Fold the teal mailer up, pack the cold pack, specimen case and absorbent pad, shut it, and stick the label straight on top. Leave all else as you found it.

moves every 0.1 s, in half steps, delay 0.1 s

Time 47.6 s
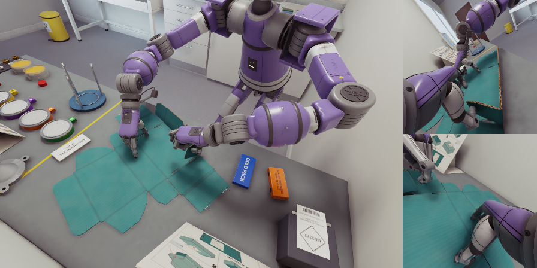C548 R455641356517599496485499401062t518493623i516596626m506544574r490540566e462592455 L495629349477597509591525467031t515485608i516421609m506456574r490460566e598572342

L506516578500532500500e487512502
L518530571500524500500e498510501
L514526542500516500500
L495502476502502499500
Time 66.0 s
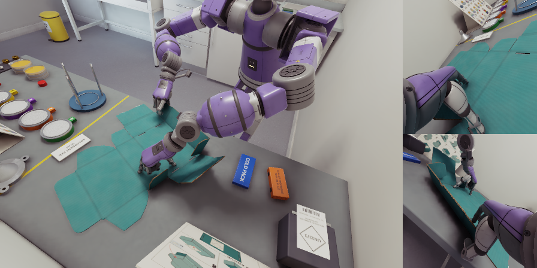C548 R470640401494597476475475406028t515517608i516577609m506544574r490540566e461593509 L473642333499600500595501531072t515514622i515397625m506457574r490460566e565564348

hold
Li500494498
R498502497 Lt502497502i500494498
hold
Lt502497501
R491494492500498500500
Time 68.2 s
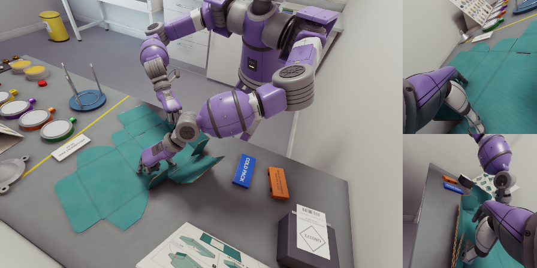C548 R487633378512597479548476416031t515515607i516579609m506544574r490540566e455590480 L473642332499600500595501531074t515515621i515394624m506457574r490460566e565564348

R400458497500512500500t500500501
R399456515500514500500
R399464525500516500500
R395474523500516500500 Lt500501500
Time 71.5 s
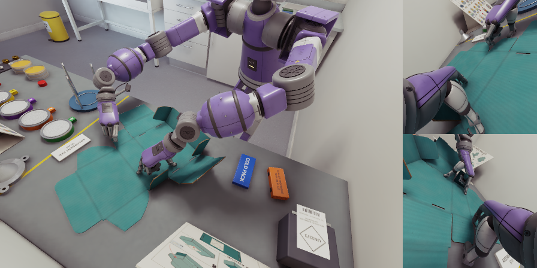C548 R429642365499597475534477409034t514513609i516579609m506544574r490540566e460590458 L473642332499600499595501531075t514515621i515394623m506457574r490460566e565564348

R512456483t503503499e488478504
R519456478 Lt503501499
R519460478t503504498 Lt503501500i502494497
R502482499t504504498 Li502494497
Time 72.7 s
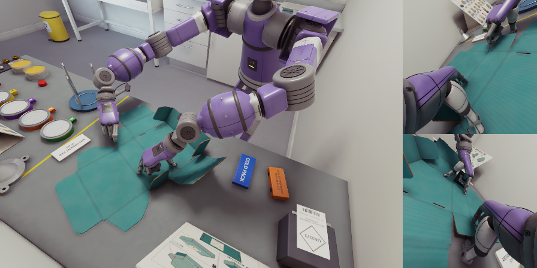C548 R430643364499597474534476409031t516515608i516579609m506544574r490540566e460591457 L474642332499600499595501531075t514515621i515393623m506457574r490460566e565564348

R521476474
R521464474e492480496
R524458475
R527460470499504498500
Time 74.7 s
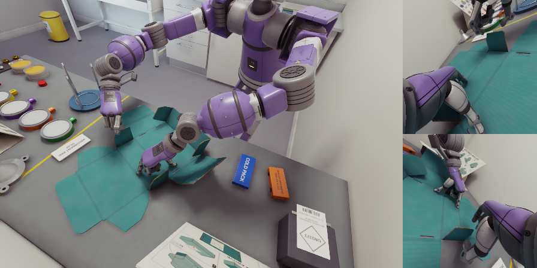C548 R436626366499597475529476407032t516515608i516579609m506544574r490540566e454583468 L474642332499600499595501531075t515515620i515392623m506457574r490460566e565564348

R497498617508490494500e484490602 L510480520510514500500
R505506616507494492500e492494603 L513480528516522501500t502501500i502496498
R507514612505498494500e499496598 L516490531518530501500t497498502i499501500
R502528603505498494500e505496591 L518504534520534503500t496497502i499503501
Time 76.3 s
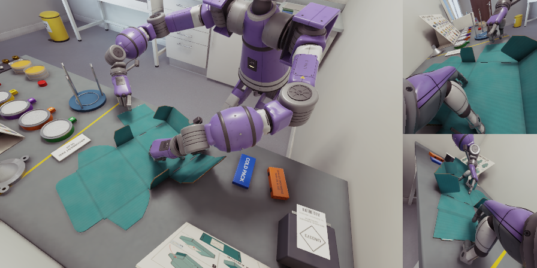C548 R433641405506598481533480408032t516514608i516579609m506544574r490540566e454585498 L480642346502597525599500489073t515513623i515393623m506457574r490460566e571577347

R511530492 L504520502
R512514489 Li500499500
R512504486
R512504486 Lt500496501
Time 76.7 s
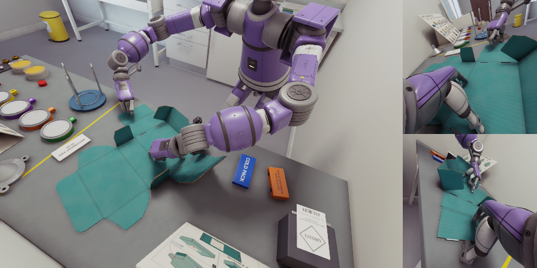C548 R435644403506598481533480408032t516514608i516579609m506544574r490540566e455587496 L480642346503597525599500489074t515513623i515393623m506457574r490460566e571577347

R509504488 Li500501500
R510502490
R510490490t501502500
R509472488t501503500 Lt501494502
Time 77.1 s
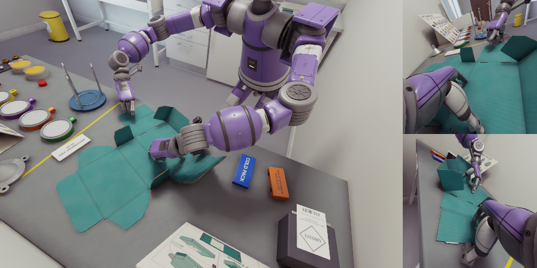C548 R436644402506598482533481408034t514512608i516579609m506544574r490540566e454587496 L480642346503597525599500489075t514515622i515393623m506457574r490460566e571577347

R512452483t502504499 Lt502493502
R520440477e490474497 Lt502492503
R532440466t502505498e491472494 Lt502491503i501500500
R532452466t502506498 Li501502500
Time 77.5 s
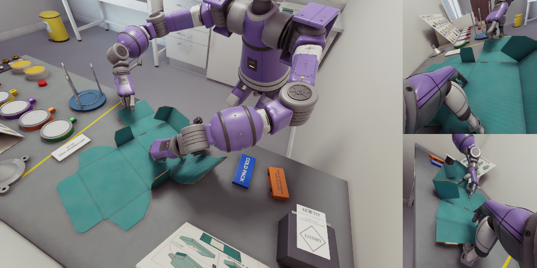C548 R439632399506598482533481408034t514512609i516579609m506544574r490540566e453582496 L480642346502597524599500489075t514515622i515394623m506457574r490460566e571577347

R502490496t503506498 Lt502490503i501503501
R467528532 Li501505502
R453564545 Lt503489504i501507503
R467578532t499498501 Li500509503
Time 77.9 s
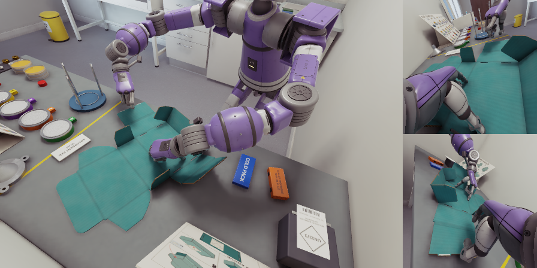C548 R435635403506598481533480408028t517518607i516579609m506544574r490540566e454583498 L480642346502597525599500490074t515515622i516394623m506457574r490460566e571577347

R490564507t499497501 Li500511503
R507532490t499497501 Lt502489504i501511503
R517508480 Li501512503
R522498476 Lt501488504i500512503
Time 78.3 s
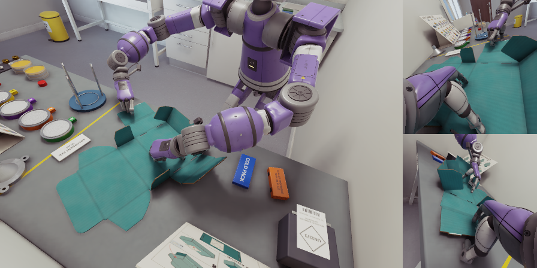C548 R435644403507598481533480408031t516515608i516579609m506544574r490540566e455587497 L480642346501597525599501490073t515514622i516396624m506457574r490460566e571577347

R522480476 Lt501488504i500513503
R522460476e492478496 Lt501487504
R522432476
R526412471
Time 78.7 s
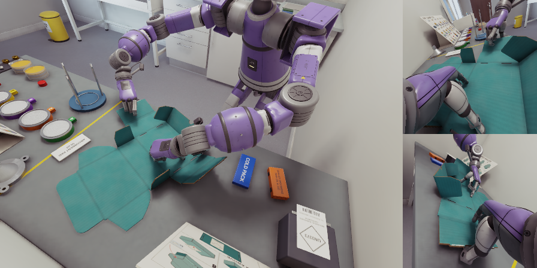C548 R440636398506598481533480408032t516514608i516579609m506544574r490540566e453584495 L480642346501597525599502490072t515514622i516398625m506457574r490460566e571577347

R529422468 Lt502486504
R529442466 Lt502485504
R529454468
R531454464 Lt502484504
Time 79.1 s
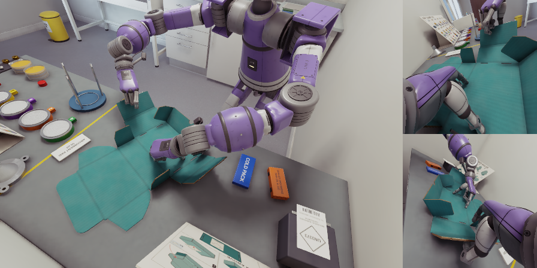C548 R447622391506598481533480408032t516514608i516579609m506544574r490540566e452580492 L480642346501597525599501489072t515514622i516398625m506457574r490460566e571577347

R546456451e492482466
R553458443t500501499 Lt502484504
R514484485 Lt502484504
R462518536 Lt502483504
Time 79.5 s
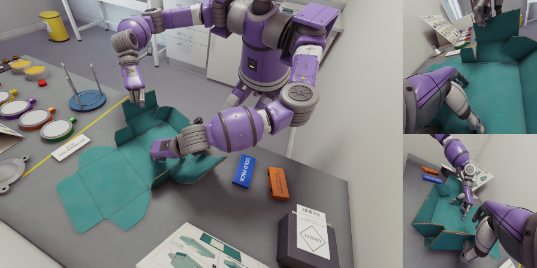C548 R455615383506598481534480408032t516515608i516579609m506544574r490540566e451577487 L480642346502597525599501489071t515514623i516398625m506457574r490460566e571577347

R440538560
R448540551 Li499510502
R455542543
R455536536 L502518503t502480505i500513503
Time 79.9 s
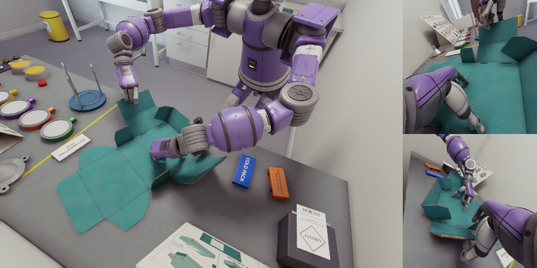C548 R443623395507598481533480408031t516515607i516579609m506544574r490540566e452579495 L480642346502597525599501489070t515513623i515399625m506457574r490460566e571577347

R455498503504500502500t500500501 L498504504
R455460466508500507500e489478448 L495486506t501489503i500508502e499484498
R467448432507496510500e489472418 L494470505t499496501e499474496
R481458417503490510500 L494454502t499491501i500511501m500500498r500500498
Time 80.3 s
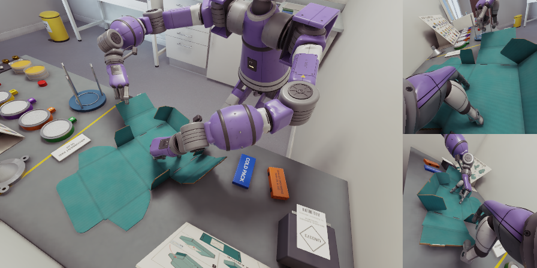C548 R435618390503599485535484408031t516515608i516579609m506544574r490540566e451577486 L479638347502597525599501489053t516500626i515407627m506457574r490460566e571574347

R491474412502488509500 L498450504t499473501i501528500m500500497r500500497
R496480408501486512500t500502498i500498498 L496444505t499508498i499493498m500500501r500500501
R503494413502484516500t500505499i501495499m500500499r500500499 L499450506t499513497i499485497m500500502r500500502
R507504420502484519500t500501499i500499499m500499500r501500500 L503450510t500516497i500484498
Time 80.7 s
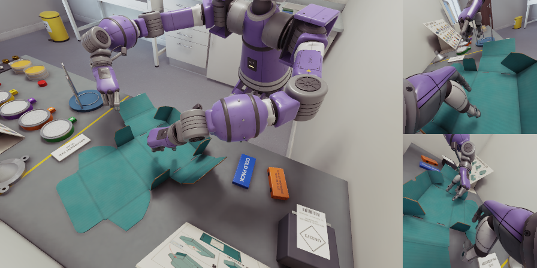C548 R433614372497599486545489412028t516517607i516577608m506544574r490540566e453574465 L479628348502597525599501490049t515498626i515410627m506457574r490460566e573568345

R509514428503484520500t500502499i500498499m500499500 L508458521498492501500t500504498i500498499
R508524437502484519500t501508498i501493498m500500498r500500498 L514464532496484505500t500499499i500503499e535454486
R506544458501488514500t500502499i500498500m500501500r499500500 L522480543493476508500t500497499
R503562478t501504499i501496499 L527486552493470510500t500495500i500504496
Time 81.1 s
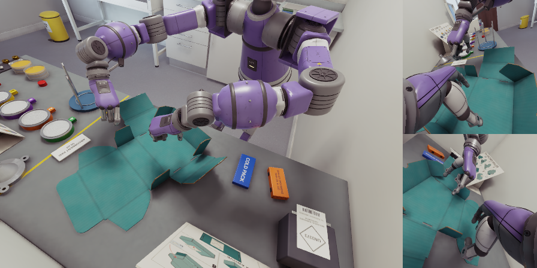C548 R435618360488598486555495417021t516522606i517572606m506543573r490540565e457573451 L480621352498597523600503497053t515501624i515409625m506456574r490460566e577562344

R501554492500498503500t500497501i500501501r500500501 L530492560493468510500t500495498i500503495e542452493
R500526497t500501500i500496500 L531494562494468512500t500492497i500504500e538482494
Rt500499501i499501501 L531496564494468512500t501485500i501512500m500500498r500500498
R500498500 L530494567492466513500t500500499i500503495m500500499r500499500
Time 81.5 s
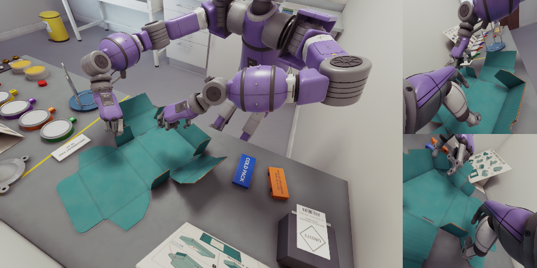C548 R435626358486598486557496418020t516522606i517570607m506544574r490540566e460577447 L487619366485598514597512521038t515490622i515417623m506456574r490460566e587555342

L533494570492462513500t500501493i500500492m500500501r500500501
Ri500501500 L531492572491460514500i499497492m500500501r500500501
L530496567491462514500t499499491i500501492e463538508
L527506562491462514500t500496492i500503494
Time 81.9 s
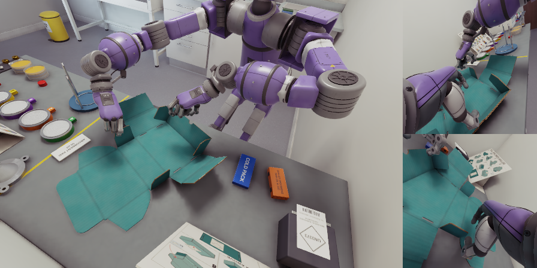C548 R435626358486598486556496418022t516522607i517572607m506544574r490540566e460577447 L493618379473596502586523545037t515490615i515419612m506456574r490460566e586564342

L520524547491462514500t501494492i501504495
L508548524490462513500t501495494
L500556510493466510500t500495500i501505499m500500499r500500499
L498538501495480506500t500499500i500501500m500500501r500501500
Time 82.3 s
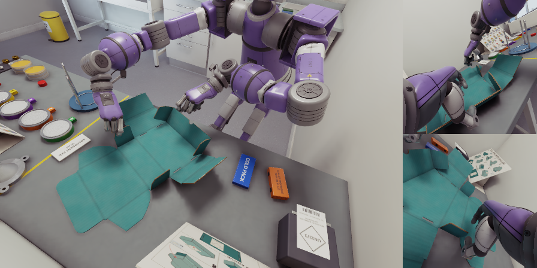C548 R435626358486598486556497418022t516522607i517572607m506544574r490540566e460577447 L495625385465593489569534563028t516483607i516424608m506456574r490460566e574577346

L499512498t500499499m500500501r500500501e488506507
Lr500500501
Lt500500499
Lm500500499
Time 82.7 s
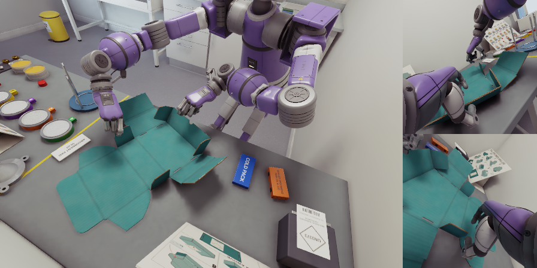C548 R435626358486598486556496418022t516522607i517572607m506544574r490540566e460577447 L495627385464592486567536565027t516482607i516424608m506456575r490460567e572578347

hold
hold
L501500502
R498500501
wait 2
R502512499498500501500t500501500i500499500 L495512494t500499500i500502500
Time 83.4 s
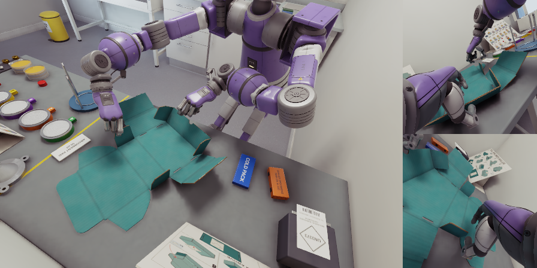C548 R435626358486598486556496418022t516522607i517572607m506544574r490540566e460577447 L495627385464592486567536565027t516483607i516424608m506456574r490460567e572578347

R502524499t500504499i500497499 L492524489498500501500t500497499i500503499r500500499
R500534497500500503500t500502500i500498500 L491532484t501489497i502511496m500500498r500500497
R502534496500500503500t501504499i501496499m500499499 L489532486497500502500t501496500i500503500m500500501r500500499
R502532496497500502500t501511497i501490497m500500497r500500497 L491532484t501496500i501504500m500500499
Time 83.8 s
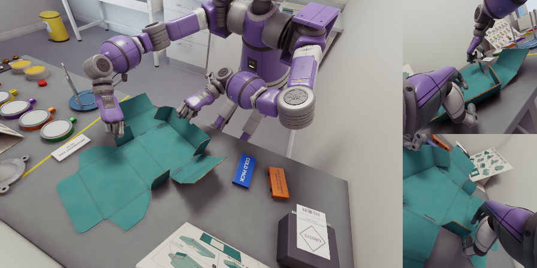C548 R435631358485598486557497418018t516524606i517570607m506544574r490540566e461580447 L494632383464592485567537565017t516476605i517431605m506456573r490460565e573581348

R500530497t500502500i500498501m500500501r500500501 L490530487498500504500t500504501i499497502m500500501r500500502e501510502
R500520500t501505499i501494499m501500500r500500499e500504500 L496520491t500502501r500500501
R502508499t500496502i499503502m500500502r500500502e498496501
hold
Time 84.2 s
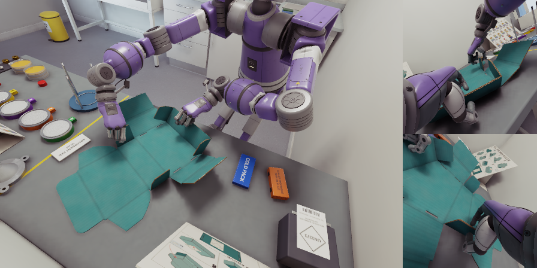C548 R435636357484597484557496418008t517531605i518564606m507544573r490540565e461581447 L492637381462591484566539564020t517478606i517429607m506457574r490460566e573582348

Rt500499501i500499501r500500501 Lt500498500i500503500
Rt500504500i500495500 Lt501495500i501505500
Rt500505500
Rt500504500i500495500 Li500505500
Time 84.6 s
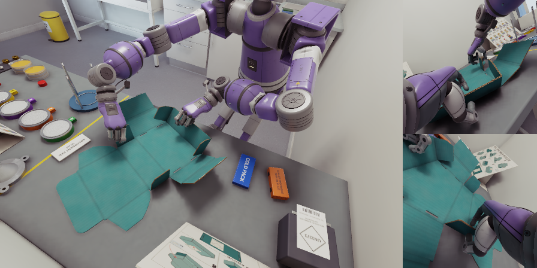C548 R435636357484597484557496418008t517530606i518563608m506544574r490540566e461581447 L492636381462591484566539564015t517475607i517432608m506456574r490460566e574582348

Ri500495500 Lt500498500i500505500
Ri500495500 Li501505500
Rt500502500i501495500 Lt500498500i501505500
Rt500503500i501495500 Lt500497500i500505500
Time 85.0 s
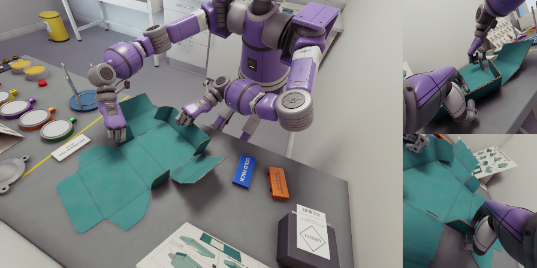C548 R435636357484597484557496418002t517533607i518557608m506544574r490540566e461581447 L492636381462591484566539564009t517472607i518438608m506457574r490460566e574582348

Rt501500500i501495500 Lt500496500i500505500
Rt500501499i500498499 Lt500496500i500505500
Rt501509495i501493495m500500498r500500498 Lt500496500i501505500
Rt502517489i503487489m500500497r500500497 Lt500497500i501505500
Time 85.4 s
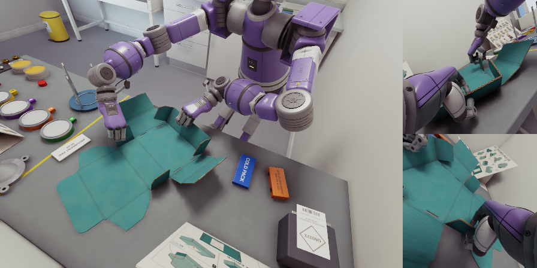C548 R435636357484597484557496418000t518534606i519553607m506544574r490540566e461581447 L492636381462591484566539564002t517467607i518444608m506457574r490460566e574582348

Rt503522486i504483486m500500497r500500497 Lt500497500i501505500
Rm500500497r500500497 Lt500497500
Rt503522486i504482487m500500497r500500497 Lt500499498i500502498
Rm500500497r500500497 Lt502490493i502510492m500500498r500500498
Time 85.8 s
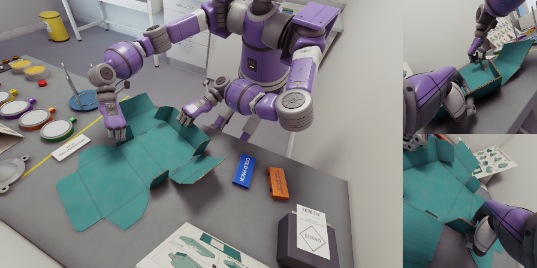C548 R435636357484597484557496418000t518536605i520551606m506545571r490540562e461581447 L492636381462591484566539564000t517465607i519448609m506456574r490460566e574582348

Ri504482486m500500497r500500497 Lt503482487i504517486m500500497r500500497
Rm500500497r500501497 Lt503478485i505520483m500500497r500500497
L500500500500500497500t503479486i505520484m500500497r500500497
L495496494508500491500t503478485i505521483m500500497r500500497
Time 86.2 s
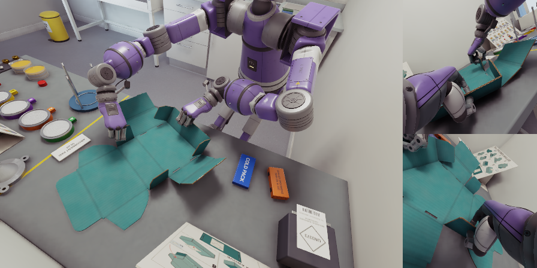C548 R435636357484597484557496418000t518536606i520551606m506546569r490541558e461581447 L492636380462591484566539564000t518463606i519448607m506456571r490460563e573582348

Rm500500497r500501498 L489490486515500484500m500500497r500500497
L486488481520500480500m500500497r500500497
L484490482522500479500
L482494483520500480500m500500497r500499497
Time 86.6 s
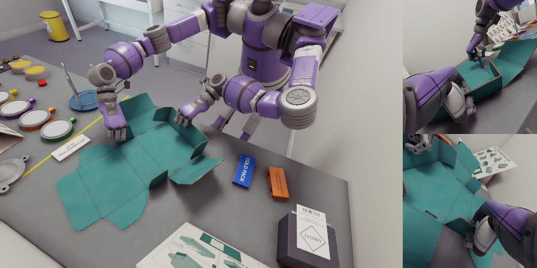C548 R435636357484597484557496418000t518537606i520551606m506547568r490542556e461581447 L490635378472596494570525567000t518464606i519449607m506455569r490460559e574577346

L482494483520500480500e490468497
L481496482520500480500e487470500
L480498483518498481500i505519484m500500497r500499499e490478500
L486498488512498489500e491488502
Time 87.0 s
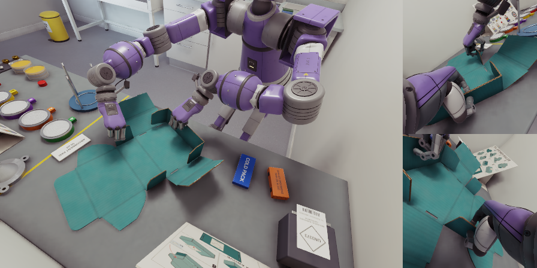C548 R435635357484597484557496418000t518536606i520550607m506548568r490542556e461581447 L487634375487599508573504569000t518464606i520451607m506453569r490459557e572571346

hold
hold
hold
R505494504495506506500 L495500494498502501500
